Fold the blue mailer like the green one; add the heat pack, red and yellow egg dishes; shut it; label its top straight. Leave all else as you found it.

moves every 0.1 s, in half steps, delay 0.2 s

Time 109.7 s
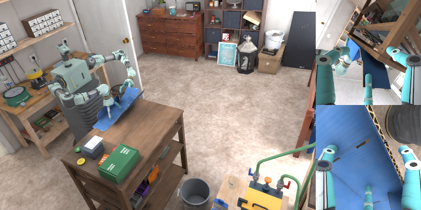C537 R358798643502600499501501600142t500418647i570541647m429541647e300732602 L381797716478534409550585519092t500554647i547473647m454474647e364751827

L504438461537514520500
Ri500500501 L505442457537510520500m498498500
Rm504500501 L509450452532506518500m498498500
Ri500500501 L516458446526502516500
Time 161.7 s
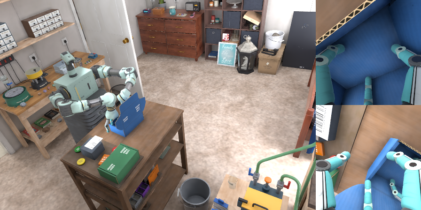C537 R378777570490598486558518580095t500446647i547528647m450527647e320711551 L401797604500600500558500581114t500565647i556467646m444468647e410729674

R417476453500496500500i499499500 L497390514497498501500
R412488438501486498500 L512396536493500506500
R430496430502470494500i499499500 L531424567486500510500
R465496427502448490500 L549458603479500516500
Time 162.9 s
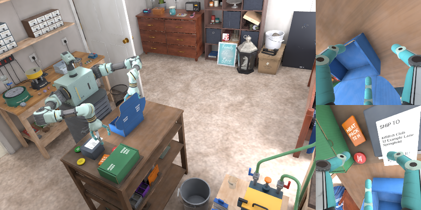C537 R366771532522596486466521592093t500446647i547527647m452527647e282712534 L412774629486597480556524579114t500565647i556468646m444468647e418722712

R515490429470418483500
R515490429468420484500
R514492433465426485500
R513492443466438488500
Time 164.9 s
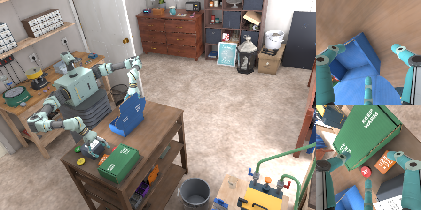C537 R372768509551585486418553523095t500453647i551529647m448530647e272719532 L412774629486597480556524579114t500565647i556468646m444468647e418722711

Rt500512502
Rt500514500
Rt500516499
Rt500517497
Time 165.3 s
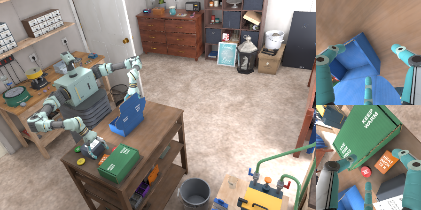C537 R372768509551585486418553523095t500467651i558534647m443533647e272719532 L412774629486597480556524579114t500565647i556468646m444468647e418722711

Rt500516497
Rt500517495
hold
hold
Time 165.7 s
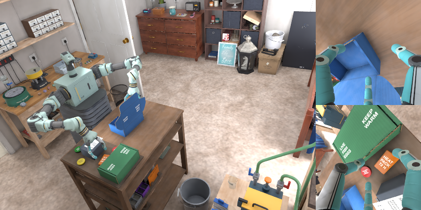C537 R372768509551585486418553523084t500484648i558534647m443533647e272719532 L412774629486597480556524579114t500565647i556468646m444468647e418722712

hold
R497520501502502501500e511502500
R497544501501504503500
R500572500502504505500
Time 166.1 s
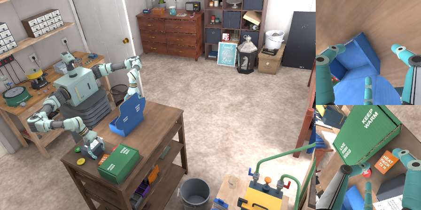C537 R372768509551585486418553523076t500496645i558534647m443533647e272719532 L412774629486597480556524579114t500565647i556468646m444468647e418722712

R502586501502504507500
R500586500502504505500
R499570502500504504500
R499548504
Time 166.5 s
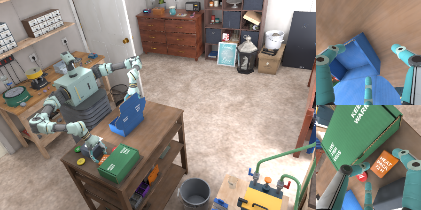C537 R372783509547587486417549526076t500496644i558534647m443533647e275725531 L412774629486597480556524579114t500565647i556468646m444468647e418722712

R499530504 L497498503
R499514504
hold
Rm499501499
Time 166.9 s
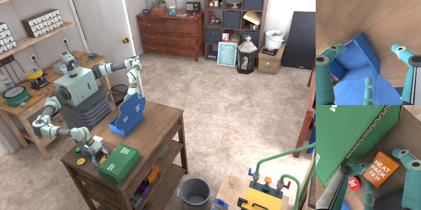C537 R372792509546588485417548527076t500496644i558533647m442533647e276728531 L412774629486597480556524579114t500565647i556468646m444468647e418722712

Rm498502499
Rm497504498
Ri492496501m508496501 L499498502
hold
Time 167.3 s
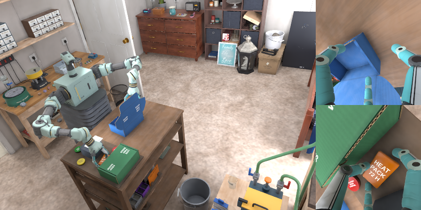C537 R372792509546588485417548527076t500496644i559533647m442533646e276728531 L412774629486597480556524579114t500565647i556468646m444468647e418722711

hold
Ri499501500m502499500
R497500501i502502500m497502500
Ri503502500m495503500
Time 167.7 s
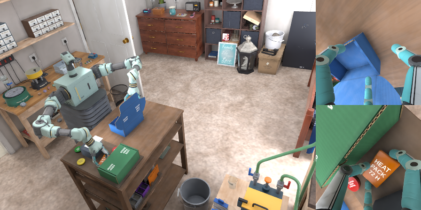C537 R372792509546588485417548527068t500496644i554530648m447530647e276728531 L412774629486597480556524579114t500565647i556468646m444468647e418722711

Ri504501500m495502500
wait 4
R499498502
hold
hold
R497496501i499500500
Ri497499500m499501500
Ri496498500m500501500
Rm502499500
Rm504499500
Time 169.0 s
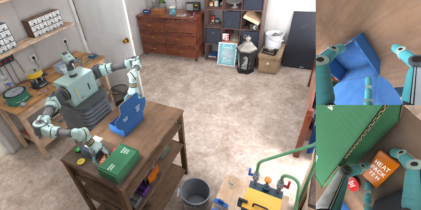C537 R372792509546588485417548527071t500496644i555529648m443530647e276728531 L412774629486597480556524579114t500565647i556468646m444468647e418722712

Ri492498500m505499500
Ri492498500m508497500
Ri492497500m508497500
Ri491498500m508498500
Ri491499500
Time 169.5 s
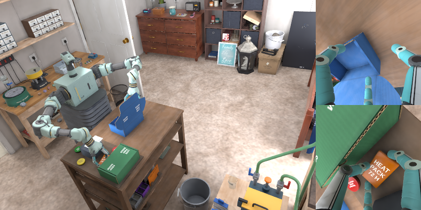C537 R372792509546588485417548527065t500496644i549527647m447529647e276728531 L412774629486597480556524579114t500565647i556468646m444468647e418722712

hold
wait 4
R499486504
R499470504
R499430502
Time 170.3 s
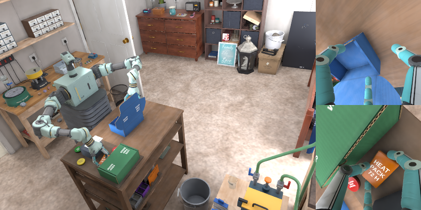C537 R372792509546588485417548527064t500496644i549527647m447529647e276728531 L412774629486597480556524579114t500565647i556468646m444468647e418722712

R499394502
R500382504
R500400506
R499440504
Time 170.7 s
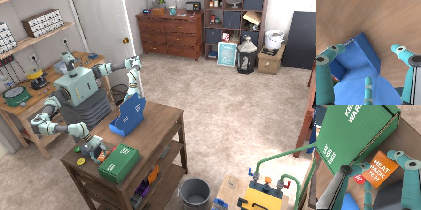C537 R372776508546588485417548527064t500496644i549527647m447529647e275721532 L412774629486597480556524579114t500565647i556468646m444468647e418722712

hold
hold
hold
hold
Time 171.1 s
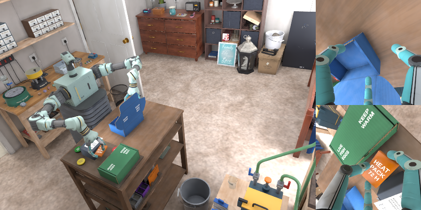C537 R372769509546588485417548527064t500496644i549527647m447529647e275718532 L412774629486597480556524579114t500565647i556468646m444468647e418722712

R492496533500506500500
R483494568500512500500
R476494606500520500500e480480503
R469494629500526500500
R470494640500528500500
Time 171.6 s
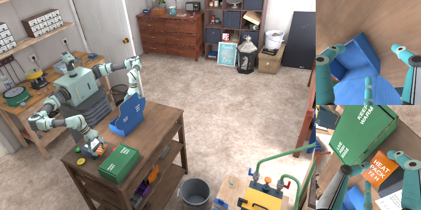C537 R370768516545588483418548532064t500496644i549527647m447529647e272716532 L412774629486597480556524579114t500565647i556468646m444468647e418722712

R474496642500526500500
R492498638500522500500
R513498633500518500500
R544498623
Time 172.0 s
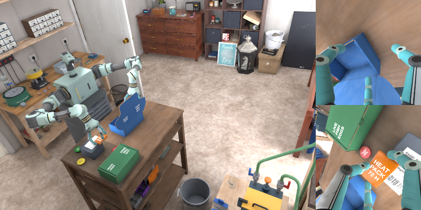C537 R365768541542587475425549545064t500496644i549527647m447529647e275711534 L412774630486597480556524579114t500565647i556468646m444468647e418722712

R567500618502506501500e630472539
R584502614e639476551
R588502613502500501500
R589502612
